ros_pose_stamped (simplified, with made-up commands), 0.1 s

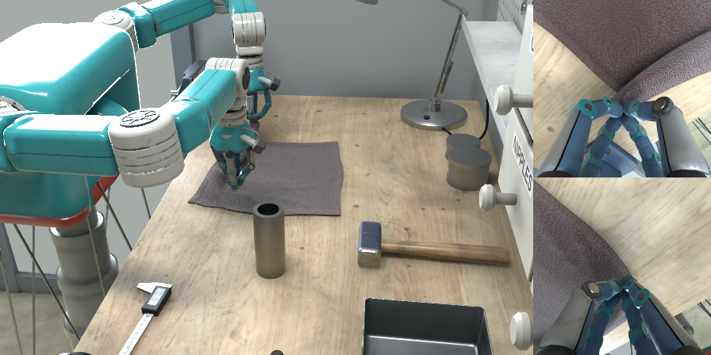R 403 -75 79, 0 0 -100, -100 -5 0, 0, tips 0 -7 124, 8 0 128, 0 4 127, -12 0 123. L 385 222 79, 0 0 -100, 5 -100 0, 4, tips 0 10 120, 8 0 118, 0 -7 118, -8 0 118. Camera 662 -1116 696, -16 85 -50, 99 16 -4
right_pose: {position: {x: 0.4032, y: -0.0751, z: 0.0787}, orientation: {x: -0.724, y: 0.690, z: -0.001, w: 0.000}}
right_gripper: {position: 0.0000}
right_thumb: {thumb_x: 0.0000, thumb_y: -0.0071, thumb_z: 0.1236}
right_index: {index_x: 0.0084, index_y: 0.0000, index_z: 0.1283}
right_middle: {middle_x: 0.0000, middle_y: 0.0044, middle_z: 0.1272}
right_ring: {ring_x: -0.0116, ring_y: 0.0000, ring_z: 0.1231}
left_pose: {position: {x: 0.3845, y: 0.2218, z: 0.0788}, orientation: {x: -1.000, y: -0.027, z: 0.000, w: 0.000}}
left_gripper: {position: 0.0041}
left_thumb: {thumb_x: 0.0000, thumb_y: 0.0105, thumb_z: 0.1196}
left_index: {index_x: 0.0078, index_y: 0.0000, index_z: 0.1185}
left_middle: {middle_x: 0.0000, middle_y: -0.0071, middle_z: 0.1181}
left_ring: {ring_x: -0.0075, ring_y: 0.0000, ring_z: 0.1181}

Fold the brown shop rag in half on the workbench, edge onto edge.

right_pose: {position: {x: 0.4453, y: -0.0741, z: 0.0843}, orientation: {x: -0.724, y: 0.690, z: -0.002, w: 0.001}}
right_thumb: {thumb_x: 0.0000, thumb_y: -0.0027, thumb_z: 0.1228}
right_index: {index_x: 0.0027, index_y: 0.0000, index_z: 0.1236}
right_middle: {middle_x: 0.0000, middle_y: 0.0028, middle_z: 0.1235}
right_ring: {ring_x: -0.0066, ring_y: 0.0000, ring_z: 0.1231}
left_pose: {position: {x: 0.4262, y: 0.2215, z: 0.0844}, orientation: {x: -1.000, y: -0.027, z: -0.001, w: 0.001}}
left_gripper: {position: 0.0000}
left_thumb: {thumb_x: 0.0000, thumb_y: -0.0105, thumb_z: 0.1046}
left_index: {index_x: -0.0191, index_y: 0.0000, index_z: 0.0962}
left_middle: {middle_x: 0.0000, middle_y: 0.0188, middle_z: 0.0967}
left_ring: {ring_x: 0.0195, ring_y: 0.0000, ring_z: 0.0960}
